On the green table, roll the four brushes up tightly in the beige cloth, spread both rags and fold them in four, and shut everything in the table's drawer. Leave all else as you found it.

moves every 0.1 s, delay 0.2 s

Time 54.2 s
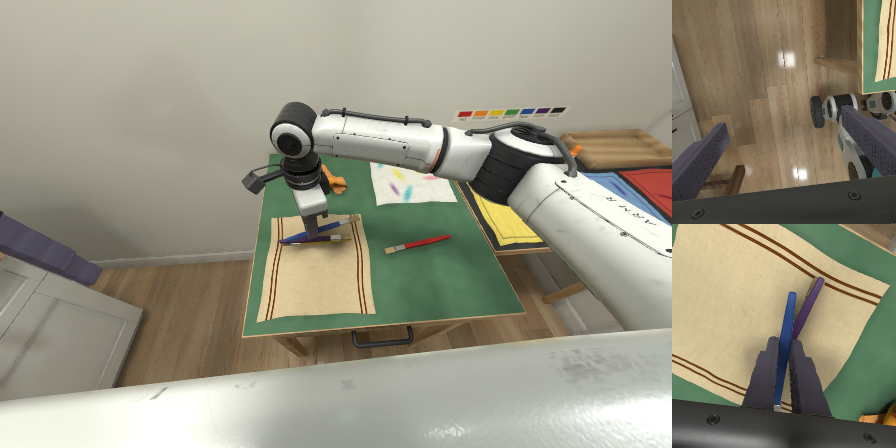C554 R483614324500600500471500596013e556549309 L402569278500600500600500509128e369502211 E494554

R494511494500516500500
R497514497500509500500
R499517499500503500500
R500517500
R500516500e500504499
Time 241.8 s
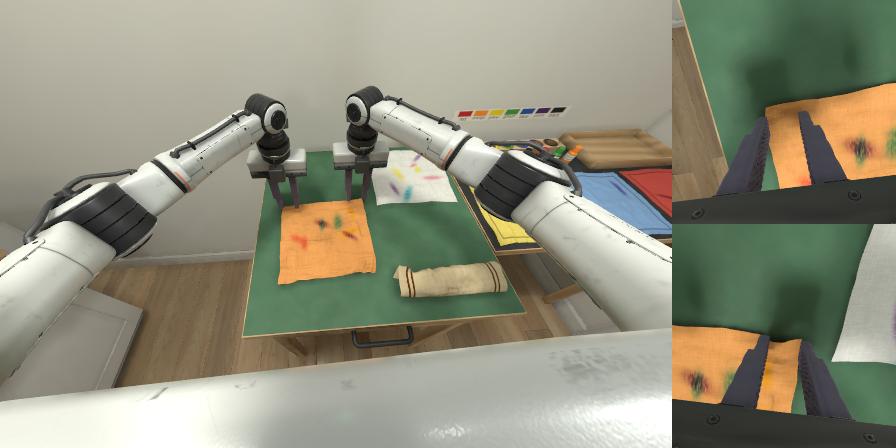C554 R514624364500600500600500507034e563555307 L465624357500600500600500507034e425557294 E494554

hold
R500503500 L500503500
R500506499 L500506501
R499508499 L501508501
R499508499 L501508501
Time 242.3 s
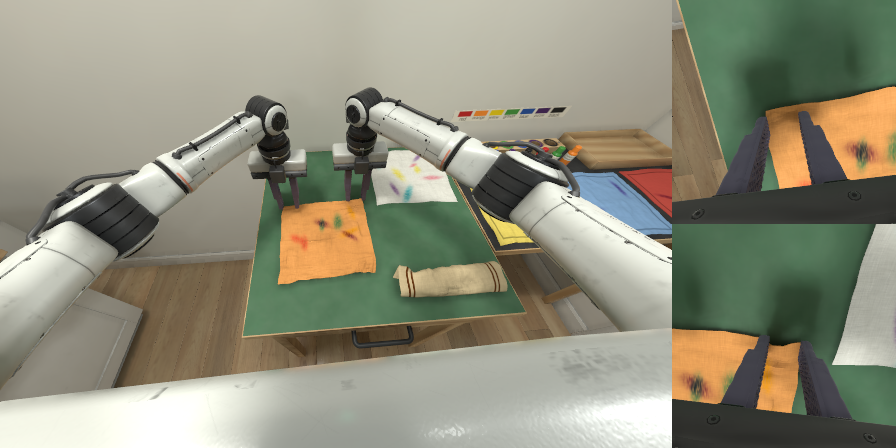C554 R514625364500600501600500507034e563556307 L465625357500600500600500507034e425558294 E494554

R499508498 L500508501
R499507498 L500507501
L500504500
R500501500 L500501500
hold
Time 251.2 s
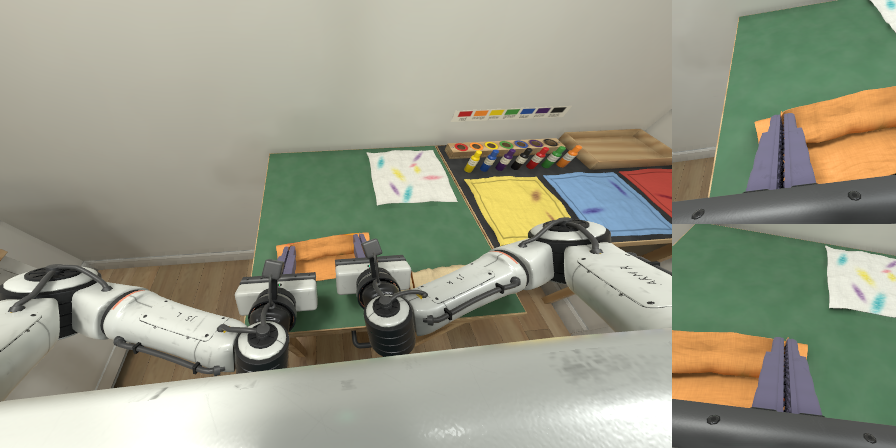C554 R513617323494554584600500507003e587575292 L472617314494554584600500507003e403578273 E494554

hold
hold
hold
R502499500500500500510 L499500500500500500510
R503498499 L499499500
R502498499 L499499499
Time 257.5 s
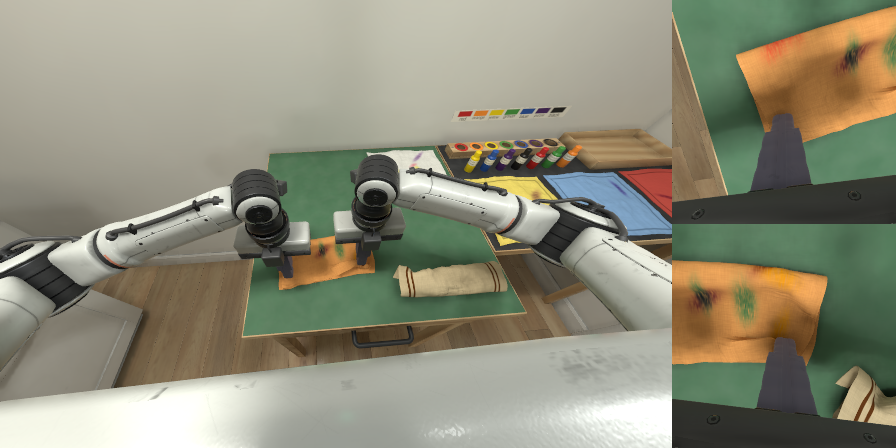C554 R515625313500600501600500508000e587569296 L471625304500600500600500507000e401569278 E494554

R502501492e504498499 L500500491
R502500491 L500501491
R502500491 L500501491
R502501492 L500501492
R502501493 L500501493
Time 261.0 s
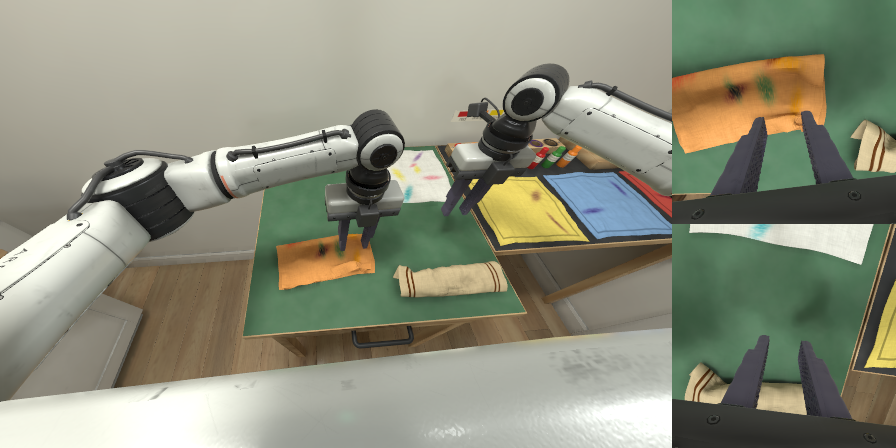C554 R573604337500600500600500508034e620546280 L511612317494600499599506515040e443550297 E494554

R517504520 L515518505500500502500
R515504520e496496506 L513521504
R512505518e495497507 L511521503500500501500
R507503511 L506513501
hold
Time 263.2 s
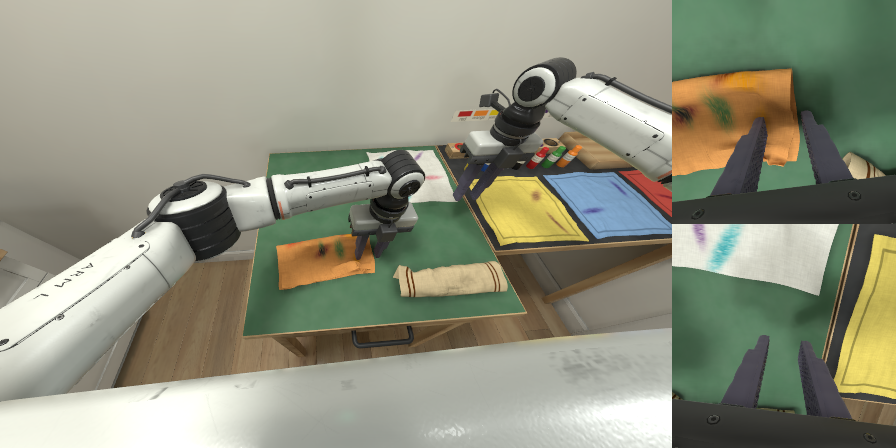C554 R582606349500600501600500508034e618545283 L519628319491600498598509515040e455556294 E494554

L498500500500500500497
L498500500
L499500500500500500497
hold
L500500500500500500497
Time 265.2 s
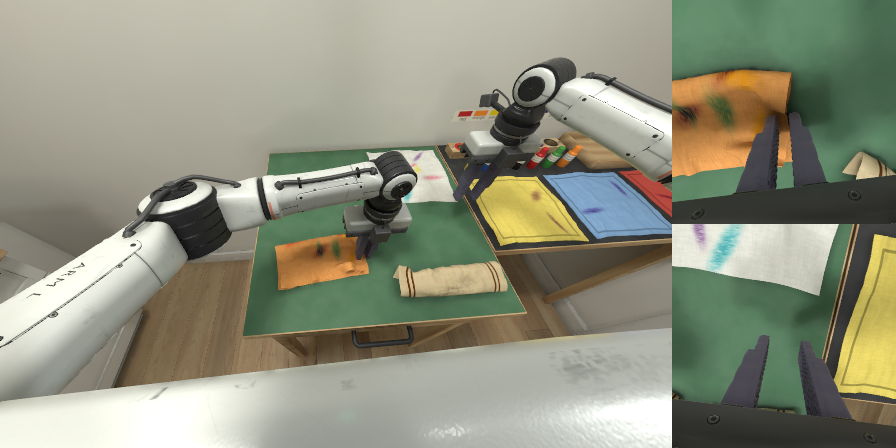C554 R582606349500600501600500508034e618545283 L516628318491600499599509515013e451557294 E494554

L498501500500500501497
hold
L499501500500500500500
hold
L500502500500500500503
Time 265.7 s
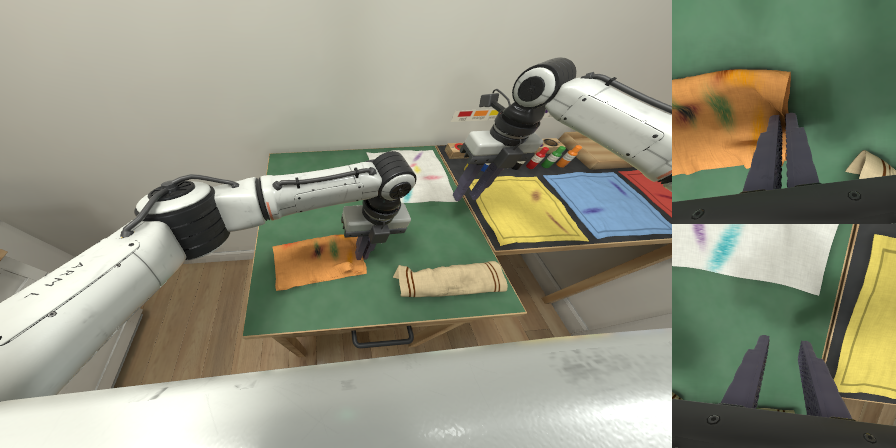C554 R582606349500600501600500508034e618545283 L515628318491600499599509515006e450557295 E494554

hold
L500501500
L500498500500500499500
L501494500500500497497
L502492500501500496500
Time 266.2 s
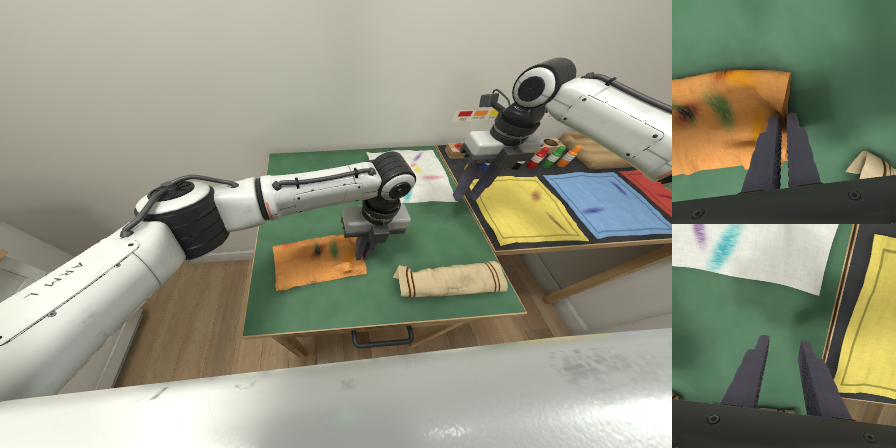C554 R582606349500600501600500508034e618545283 L515628318491600499599509514008e451557294 E494554

L503491500501500497500
hold
hold
L500500500500500500507
hold
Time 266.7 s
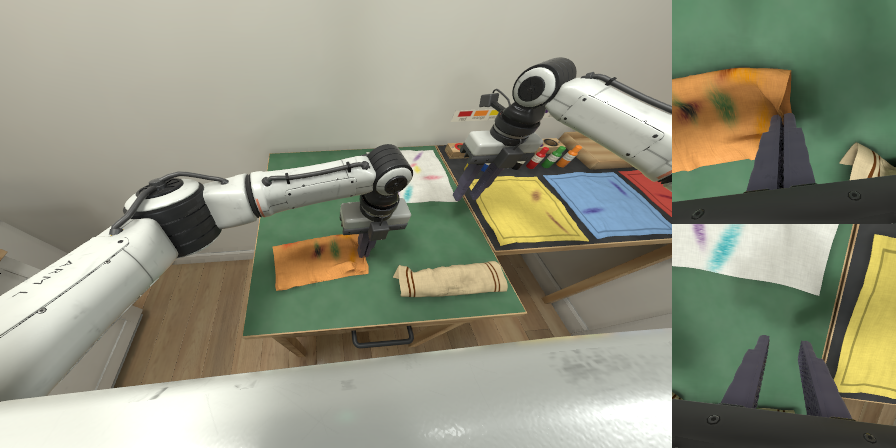C554 R582606349500600501600500508034e618545283 L516625318496600500599504515002e448557295 E494554

hold
hold
hold
L498500500500500499532
L496500500500500498500
L496500500500500498500
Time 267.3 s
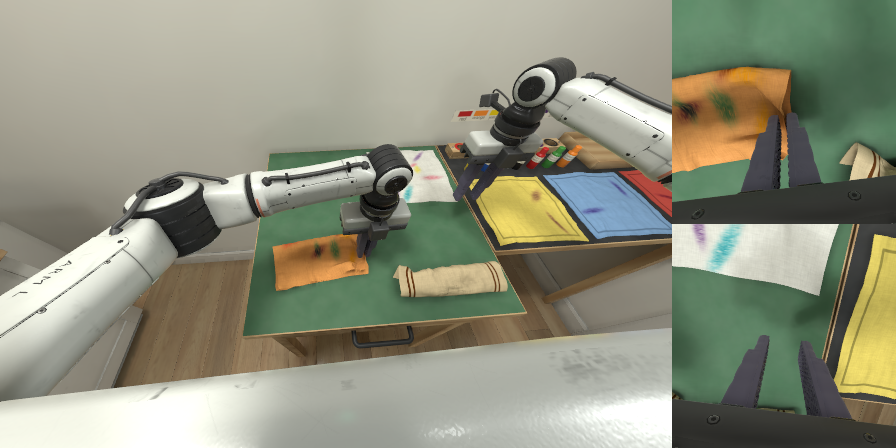C554 R582606349500600501600500508034e618545283 L516625318496600500599504515018e447557295 E494554

L497500500
L497499499500500498500
L497499499
L497500500
hold
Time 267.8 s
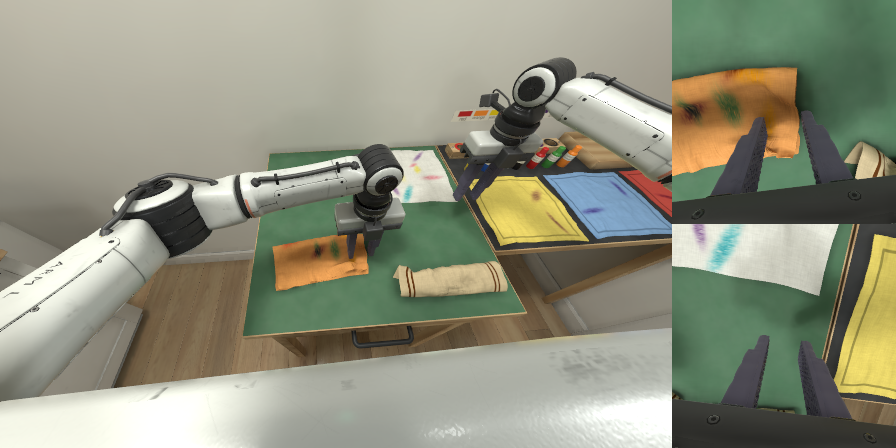C554 R582606349500600501600500508034e618545283 L514624318499600500599501515040e442557295 E494554

hold
L501503500e499498500
L501506500
L501507501
L501507500
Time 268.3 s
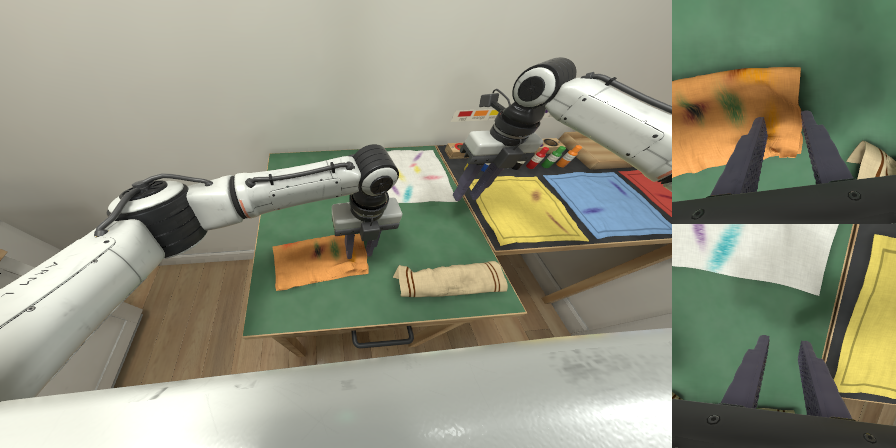C554 R582606349500600501600500508034e618545283 L514625318500600500599500515040e443557295 E494554

L501507500
L501506501
hold
L500502501
hold
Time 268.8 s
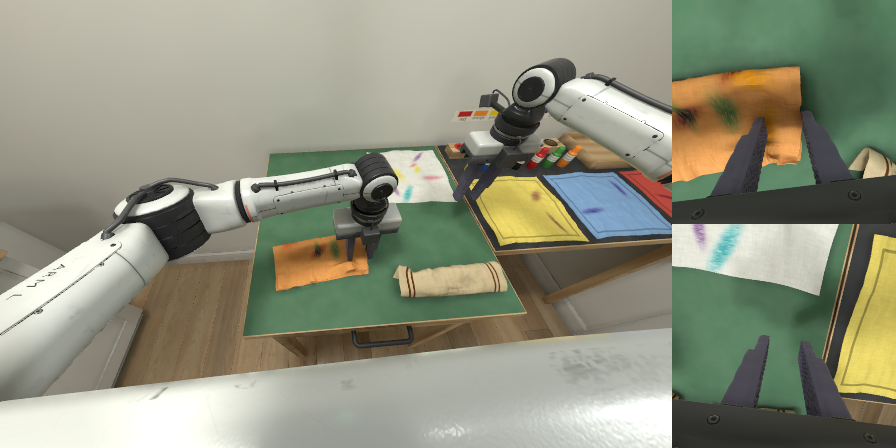C554 R582606349500600501600500508034e618545283 L514629318499600500599501515040e443559295 E494554

hold
L498502500500500500497
L497502500
L496502500
L496502500500500500497
L497502500
L498502500500500500497
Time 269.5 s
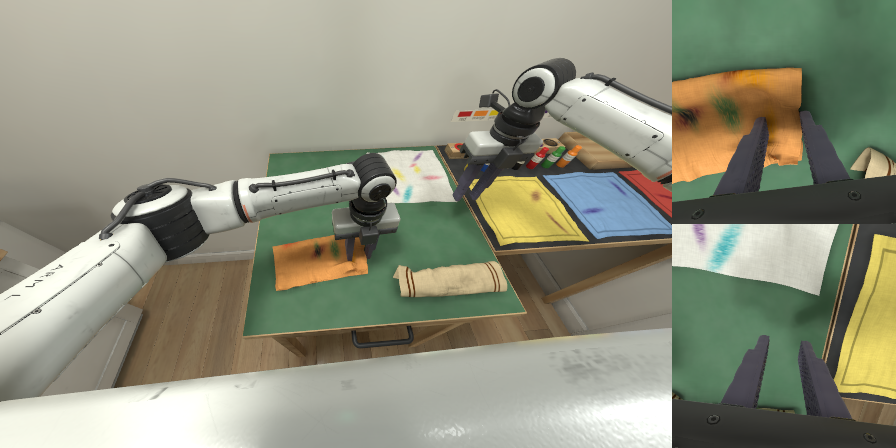C554 R582606349500600501600500508034e618545283 L513629318500600500599500514034e442559295 E494554

hold
L499502500500500500497
hold
hold
L498502500500500500497
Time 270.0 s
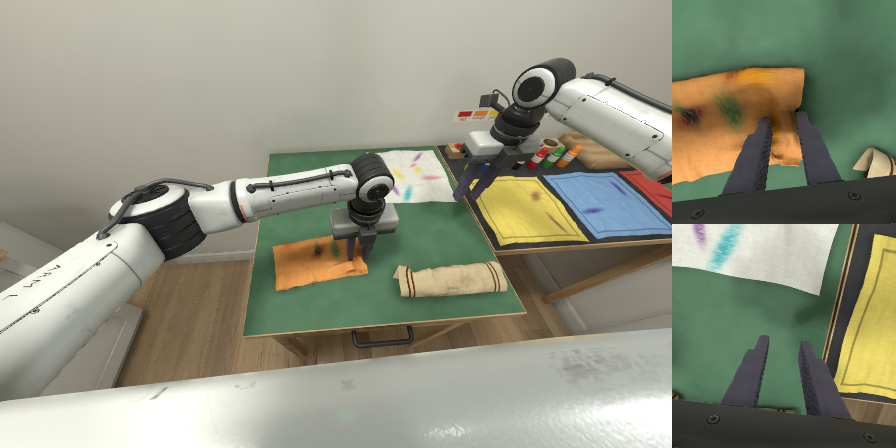C554 R582606349500600501600500508034e618545283 L513629318500600500599500514028e442559295 E494554

L497502499
L496502499500500500497
L495502499
L497502500499499501497
L498502500
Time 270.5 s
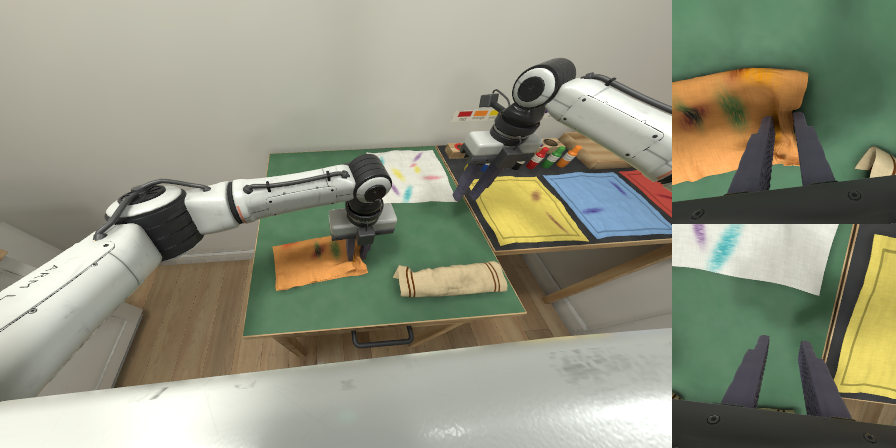C554 R582606349500600501600500508034e618545283 L512629318500600501599500514022e440559295 E494554

L499502500500500500497
hold
hold
L499502500500500500497
L497502500
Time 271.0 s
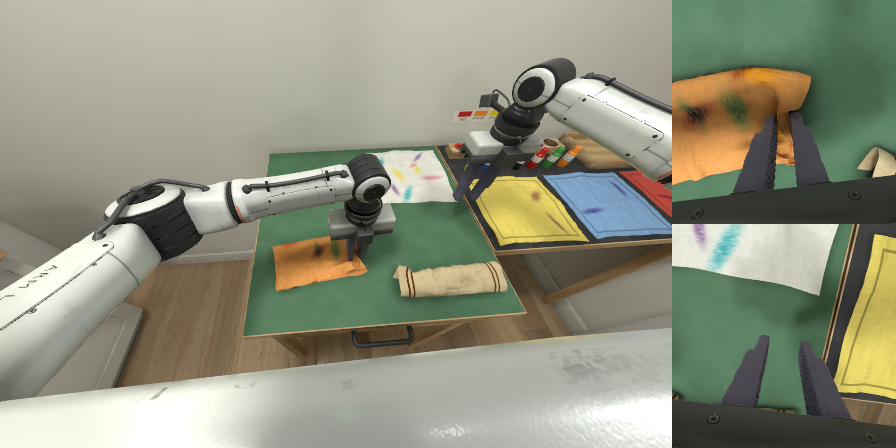C554 R582606349500600501600500508034e618545283 L511629318500600500599500515017e440559295 E494554

L496502500500500500497
L496502499
L497502499500500500497
hold
hold
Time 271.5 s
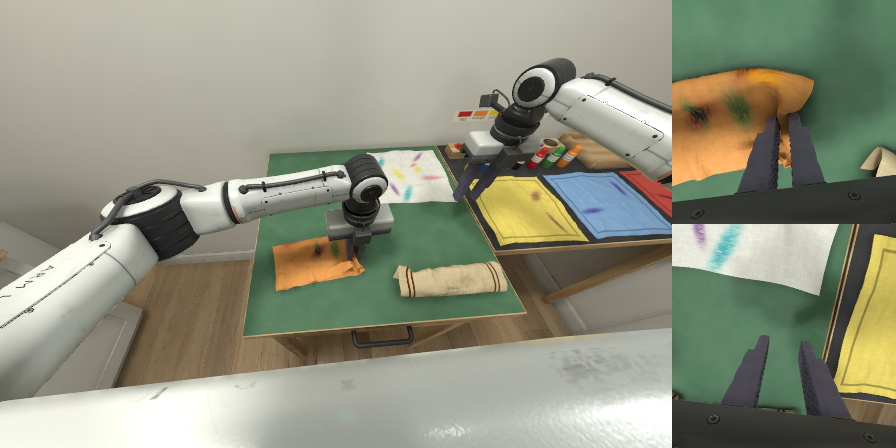C554 R582606349500600501600500508034e618545283 L510629318500600500599500515010e439559295 E494554

L499499500
L498496500500500499500
L498492500500500499497
L499490500500500499500
L499490500500500499500
L498490499500500498500
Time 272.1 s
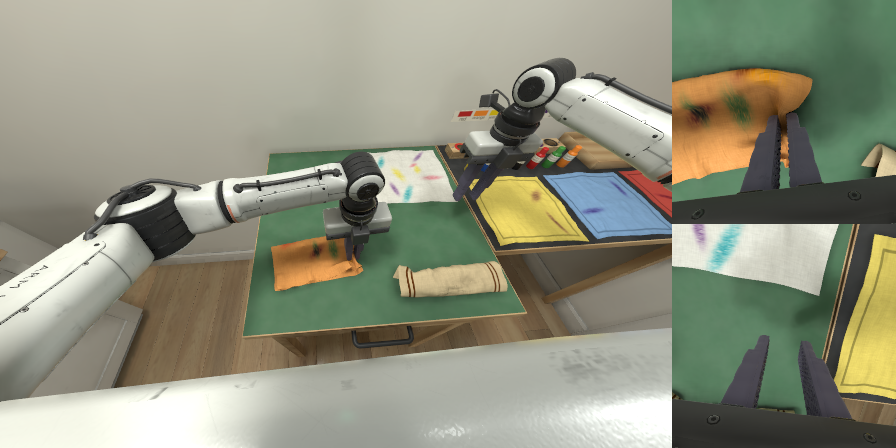C554 R582606349500600501600500508034e618545283 L510626318501600500599499515009e437558295 E494554

L497489499500500497500
L495488499501500496500
L493486499501500495500
L491485499500500495500
L490484498500500495500e479493499
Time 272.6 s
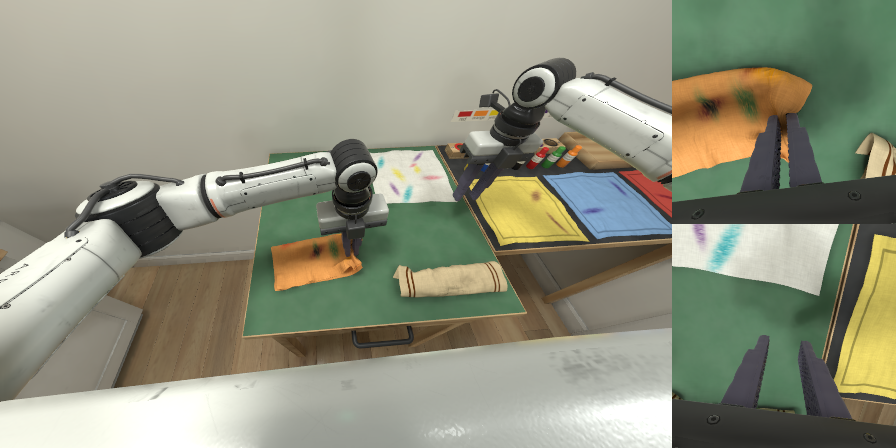C554 R582606349500600501600500508034e618545283 L508620317507600502599493515009e430557295 E494554

L490485498501500495500
L494491499
L498497500
hold
hold
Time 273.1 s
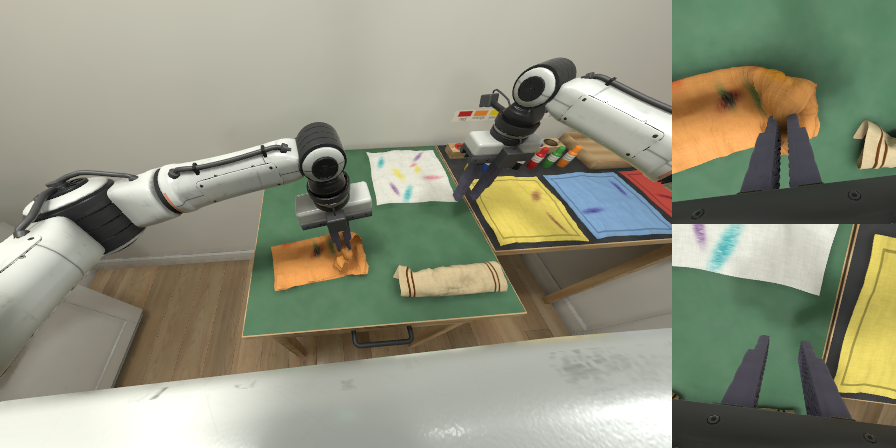C554 R583606349500600501600500508034e618545283 L504613317515599503598485514009e422555294 E494554

L504504500499500504500
L509507501498500507500
L511509502499500508500
L509509502499500509500
L508509501499500509500
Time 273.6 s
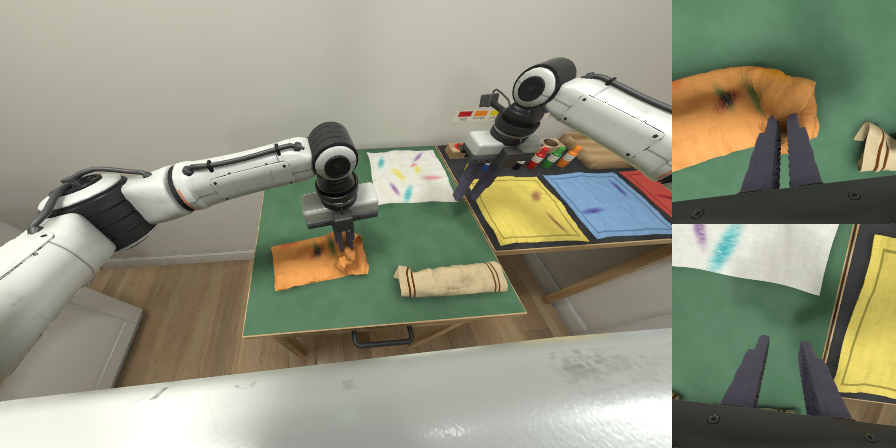C554 R582606349500600501600500508034e618545283 L506615317508600501599492515009e431554296 E494554

L508511501499500508500
L507512501500500507500
L506513501500500507500
L506514501499500506500
L505513501499500505500
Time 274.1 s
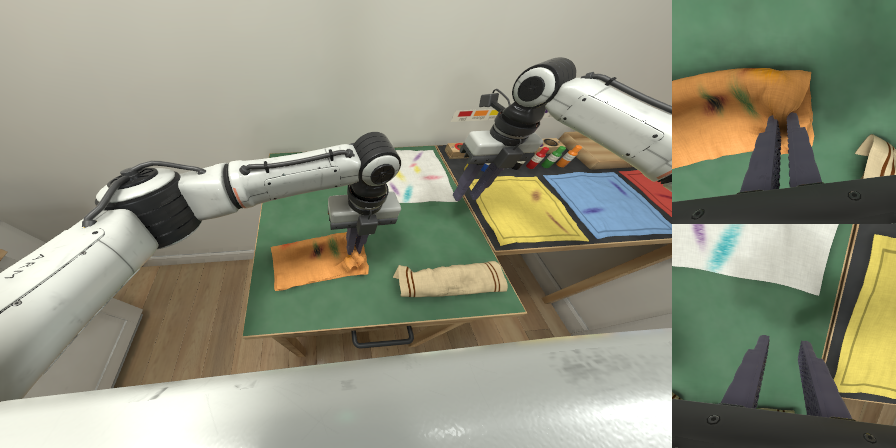C554 R582606349500600501600500508034e618545283 L510621318492600499599508515009e446554296 E494554

L503508501500500503500
hold
hold
L500500500500500500500
hold
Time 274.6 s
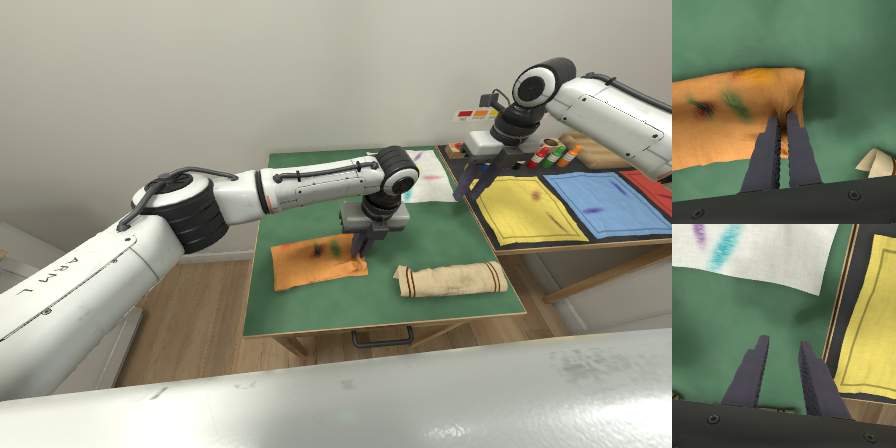C554 R582606349500600501600500508034e618545283 L512625318485599498598515515009e451555295 E494554

hold
L501499500500500499520
L503497500500500497500
L504497500501500497500
L503498500501500497500
hold
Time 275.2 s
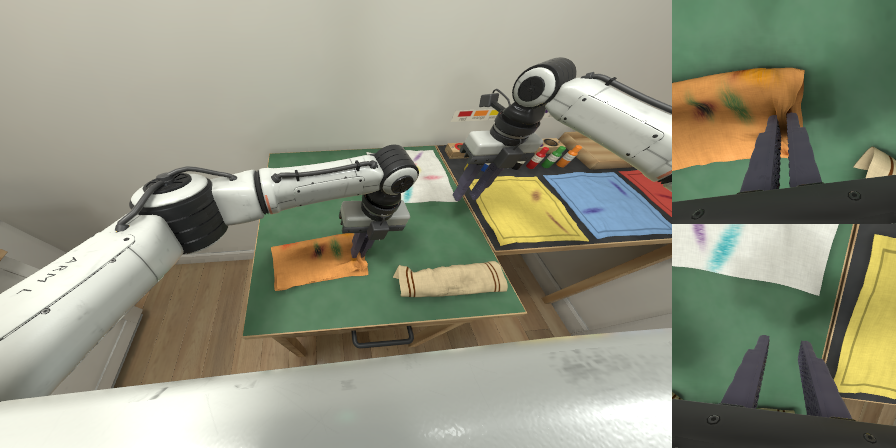C554 R582606349500600501600500508034e618545283 L513625318488599498598512515009e450555295 E494554

hold
hold
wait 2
L500494500500500498500
L499489501500500496500
L498488501501500496500
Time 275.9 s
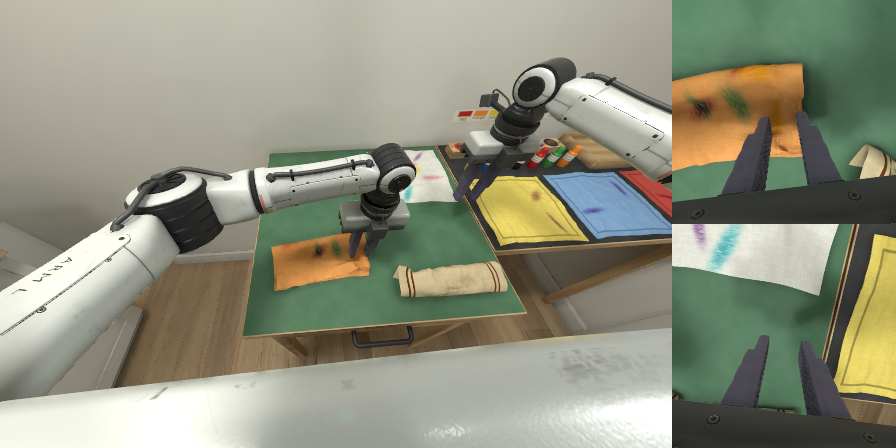C554 R582606349500600501600500508034e618545283 L514624318490599499598510515029e448555296 E494554

L498489501501500496500
L497489501500500496500
L496489502500500495500
L495490503501500493500
L494490504502500491500
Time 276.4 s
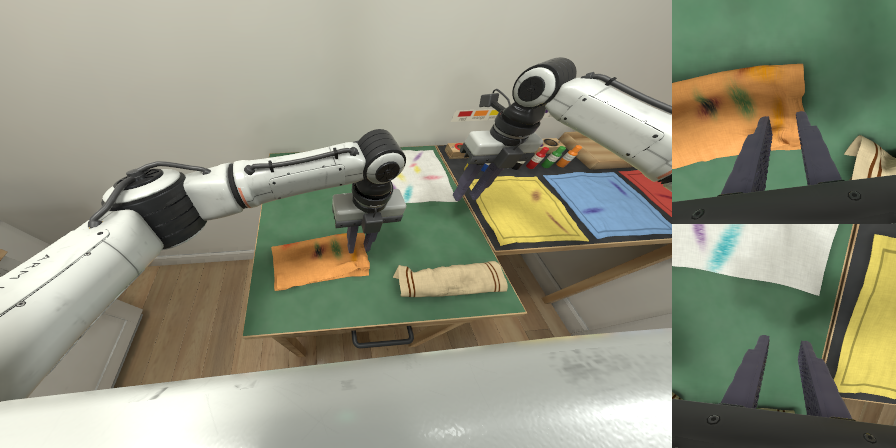C554 R582606349500600501600500508034e618545283 L512617319498600500599502515029e441554297 E494554

L492491505502500490500
L490491506501500489500e468501496
L489492508501500489500
L488492509501500490500
L492496505500500494500
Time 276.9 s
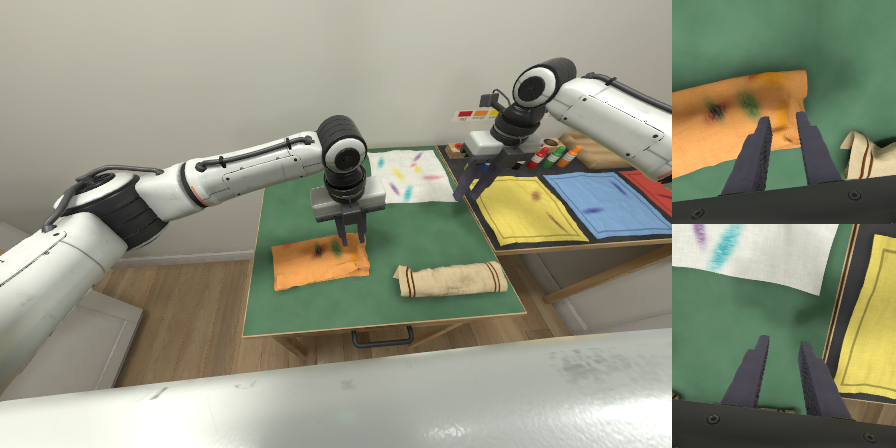C554 R582606349500600501600500508034e618545283 L508612322517598503597483514029e424555295 E494554

hold
L501500500
hold
L501501499500500501532
L507506494499500506500
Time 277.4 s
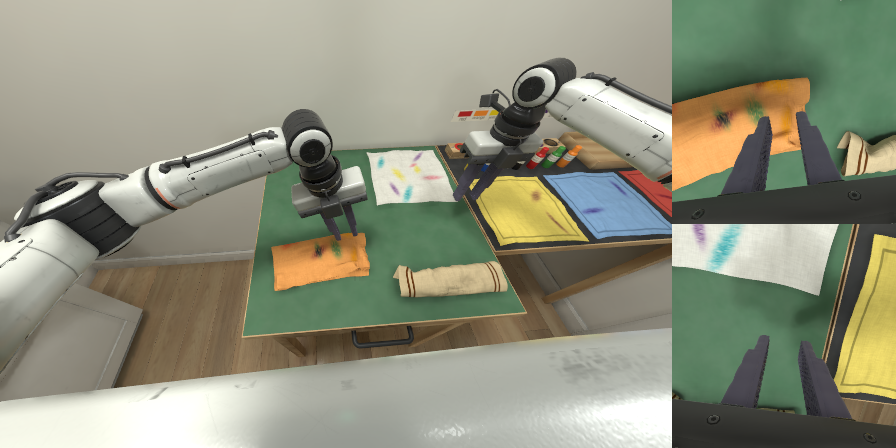C554 R582606349500600501600500508034e618545283 L506610323524597503596475514029e420556293 E494554

L514511489499500511500
L514512488499500513500
L510513490498500512500
L507515494498500509500
L505516496499500506500
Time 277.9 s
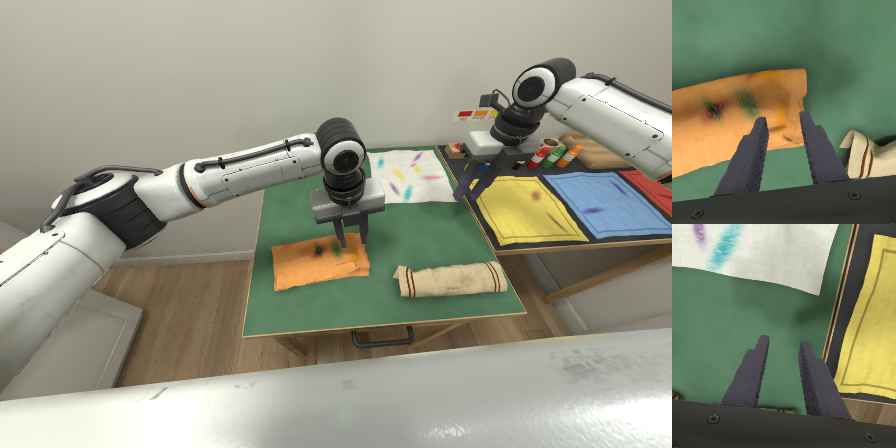C554 R582606349500600501600500508034e618545283 L511615319509600501599491515058e435554296 E494554

L503517497500500505500
L502516498500500504500
L501510499
L501503500500500501500
L500500500
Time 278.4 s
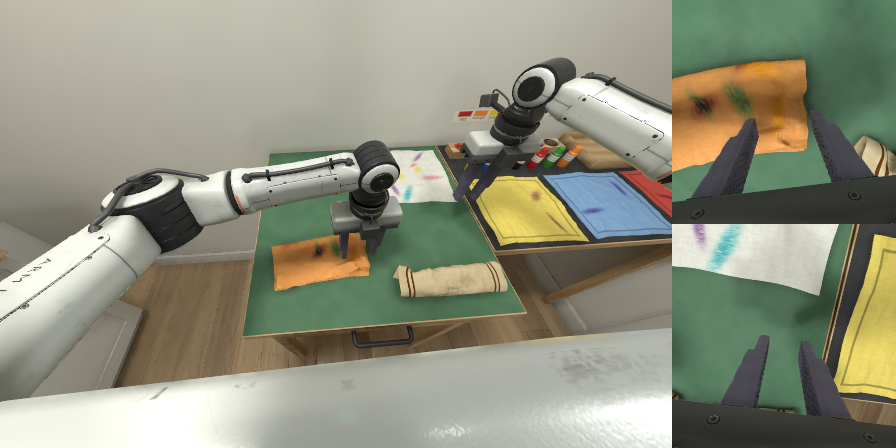C554 R582606349500600501600500508034e618545283 L513623317498600500599502515061e442556296 E494554

hold
hold
L500503500
L500506500
L499508500
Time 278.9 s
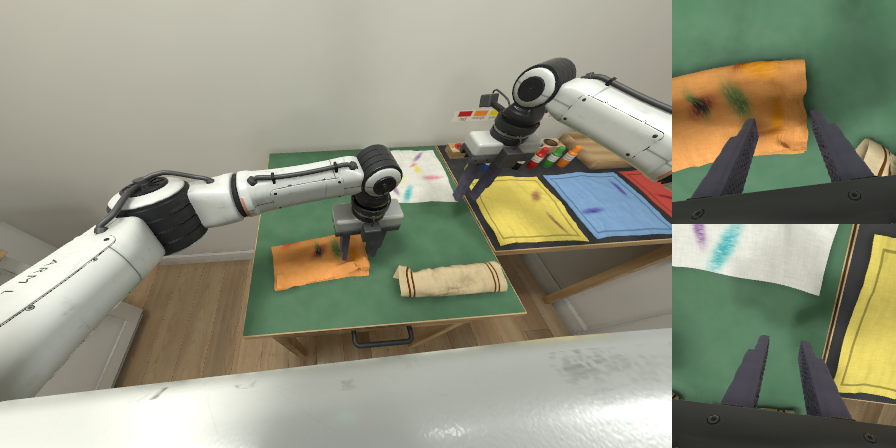C554 R582606349500600501600500508034e618545283 L513624317497600500599503515061e443557295 E494554

L499508500
L500508500
L500507500
L500504500
hold
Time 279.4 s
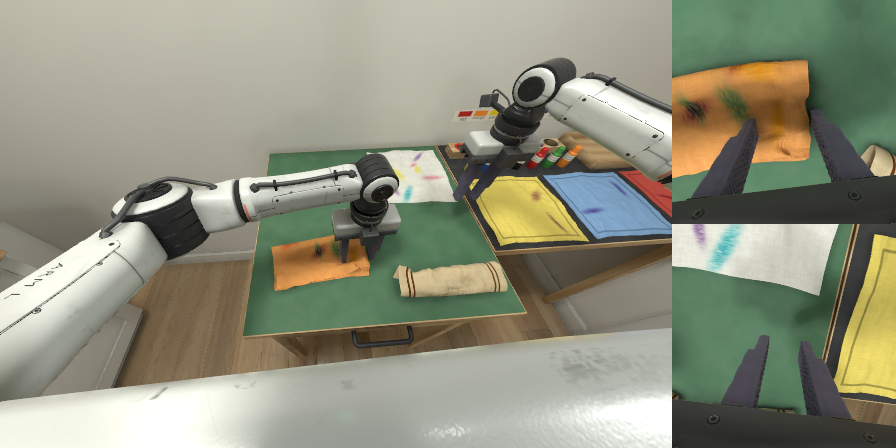C554 R582606349500600501600500508034e618545283 L513629317497600500599503515061e443559295 E494554

hold
L498501500500500500497
L496501500
L495501499
L495501499
L497501500500500500497
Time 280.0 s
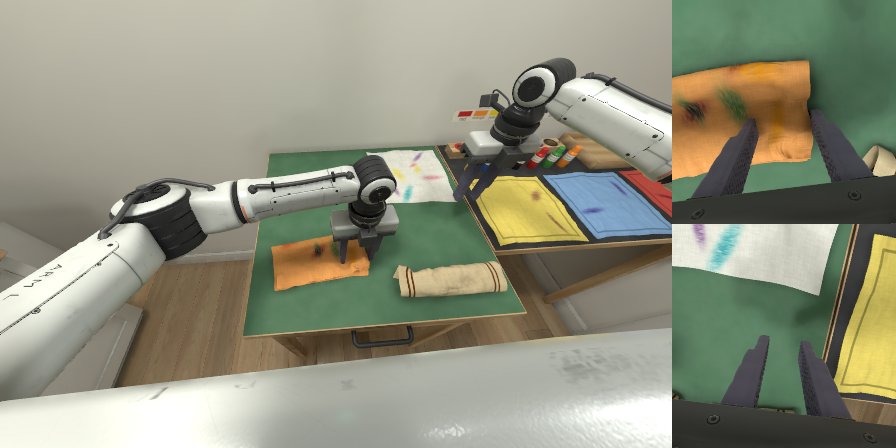C554 R582606349500600501600500508034e618545283 L512629317497600500599503515060e442559295 E494554

L499501500500500500497
L499501500500500500497
L500501500500500500497
L500501500500500500497
L500501500500500500497
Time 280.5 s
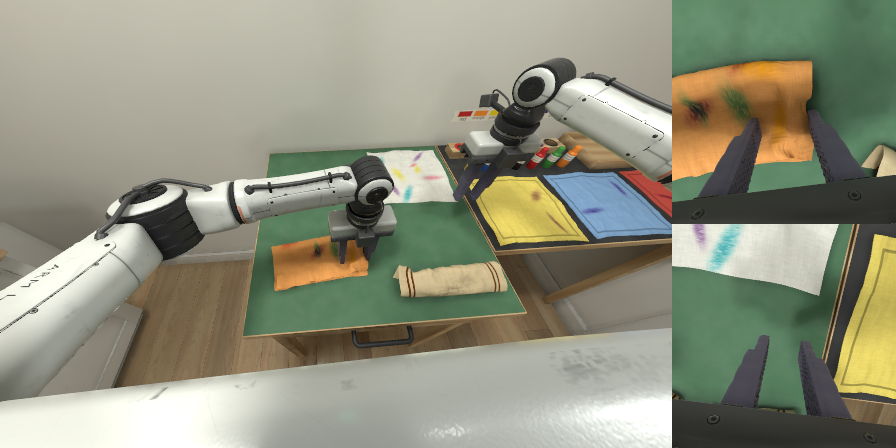C554 R582606349500600501600500508034e618545283 L511629317497600500599503515052e441559295 E494554

L500501500500500500497
L500501500500500499497
hold
L500501500500500500497
hold
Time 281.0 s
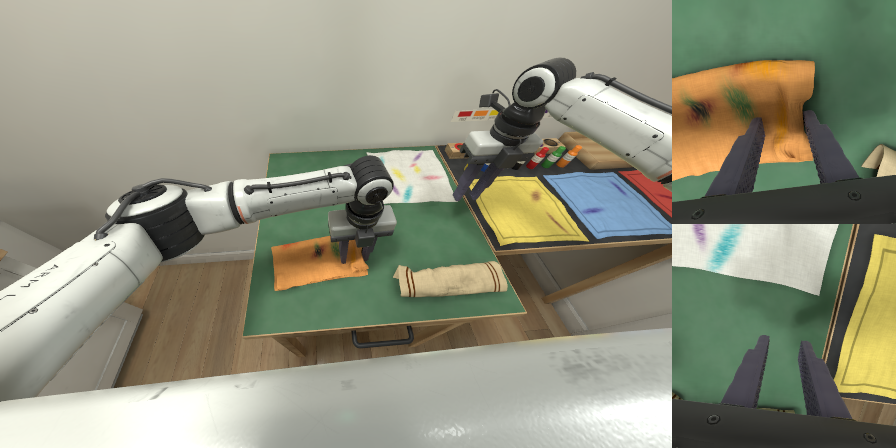C554 R582606349500600501600500508034e618545283 L511629317497600500599503515046e441559295 E494554

hold
L499501500500500500497
L497501500
L496501499500500499497
L496501499
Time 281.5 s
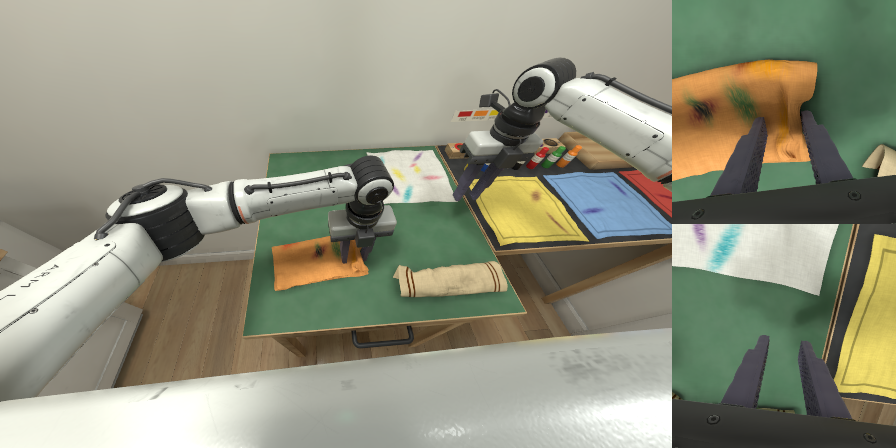C554 R582606349500600501600500508034e618545283 L510629317497600500599503514040e441559295 E494554

L498502500500500500497
hold
L500501500500500500497
hold
hold
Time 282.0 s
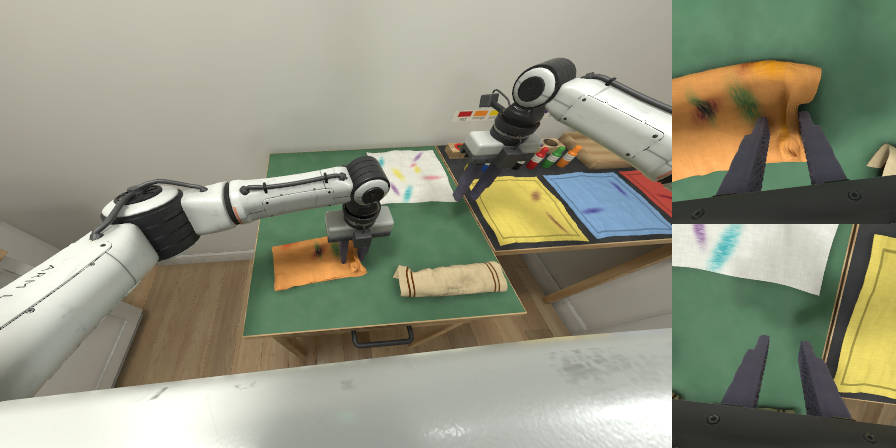C554 R582606349500600501600500508034e618545283 L509629317497600500599503514031e439559295 E494554

L499502500500500500497
L497502500
L496502499500500500497
L496502499
L497502500499500500497
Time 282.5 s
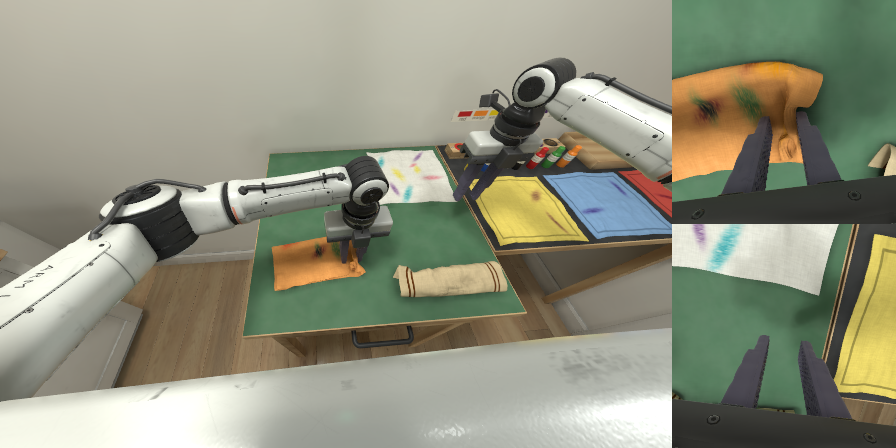C554 R582606349500600501600500508034e618545283 L508629317497600500599503514026e438559295 E494554

hold
L499502500500500500497
hold
hold
L500502500500499500497
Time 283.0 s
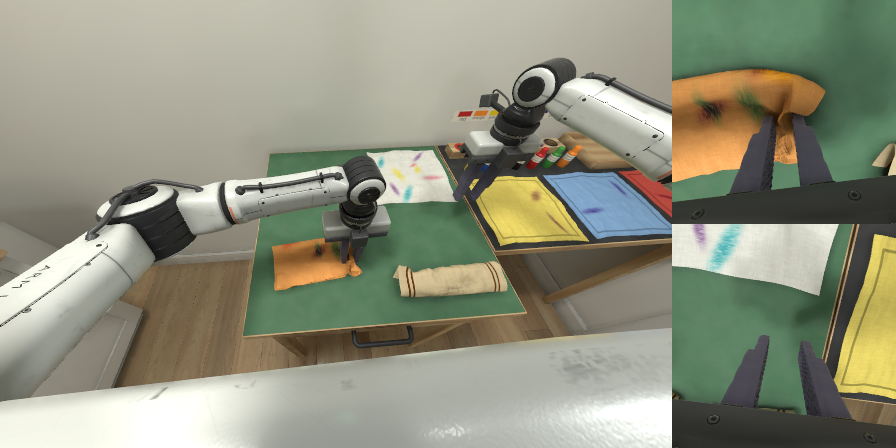C554 R582606349500600501600500508034e618545283 L508629317497600500599503514020e438559295 E494554

L498502500
L497502499500500500497e494498500
L497502499
L498502500500500500497
hold
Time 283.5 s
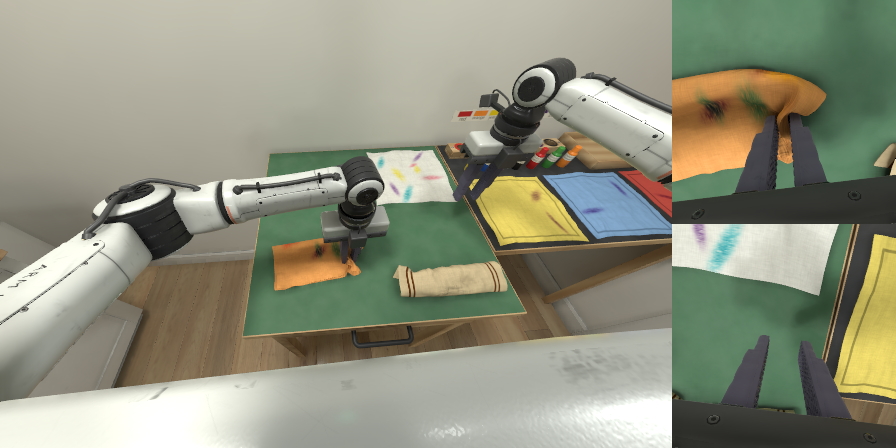C554 R582606349500600501600500508034e618545283 L507629316497600500599503515014e437558295 E494554

L500502500500500500497
hold
L500499500
L499496500500500499500
L499494500500500498497
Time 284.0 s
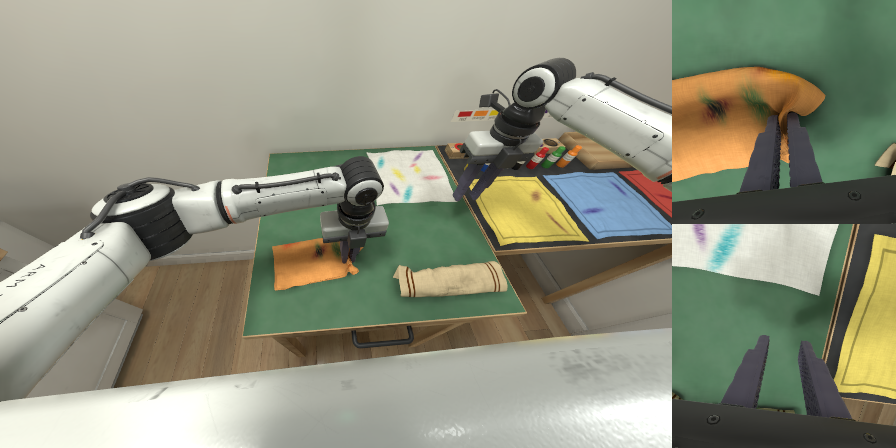C554 R582606349500600501600500508034e618545283 L507628316497600500599503515009e437558295 E494554

L500492500
L500491500500500499500
L499491499500500499500
L498490499500500496500
L496488500501500493490
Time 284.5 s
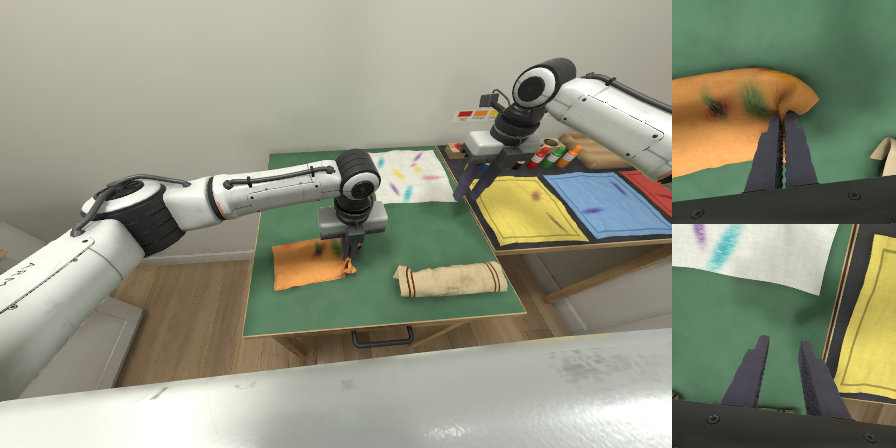C554 R582606349500600501600500508034e618545283 L506624316500600500599500515005e434557295 E494554

L494487499501500491500
L492486498501500491500
L491485499501500491500
L491486499501500492500
L494491499
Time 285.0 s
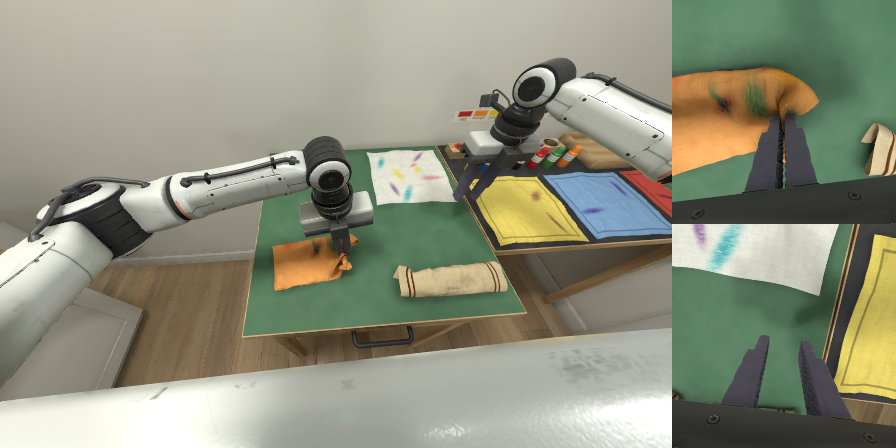C554 R582606349500600501600500508034e618545283 L503616316515599502598484515004e421557293 E494554

L498497499500500499500
hold
hold
L495499499501500495500
L492497499502500491500
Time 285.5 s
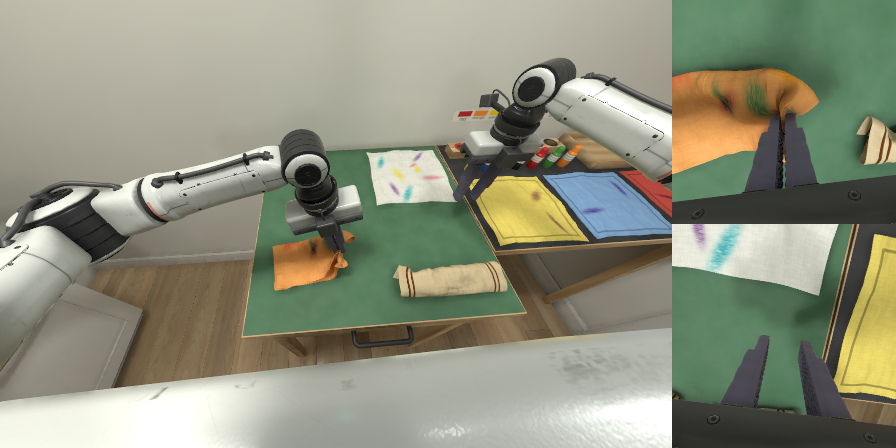C554 R582606349500600501600500508034e618545283 L501614315519598503597481515004e417557292 E494554

L490496498502500489500
L490497498501499490500
L491498498501499490500e472504483
L491498498501500489500
L490499498502500489500
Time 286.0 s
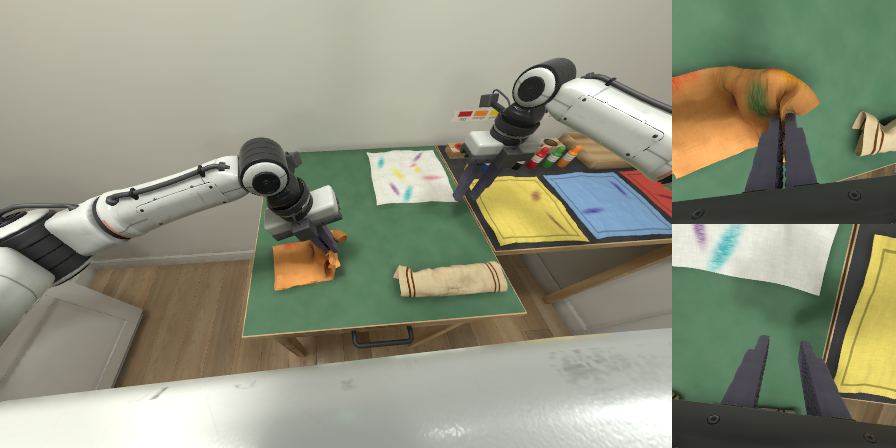C554 R582606349500600501600500508034e618545283 L496612314537593506592463515004e402561284 E494554

L490499498502499490500
L490500498501499490500
L490500498501500490500
L489501498502500489500
L489501497502500488500
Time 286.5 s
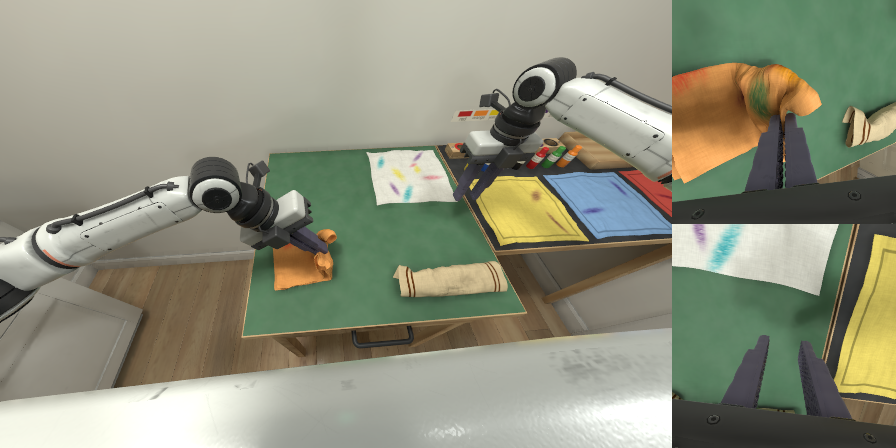C554 R582606349500600501600500508034e618545283 L490612313554584509582445514004e388564271 E494554

L489502497502500488500
L489503498502499489500
L490504498501499490500
L494502499501500493500
L498501500
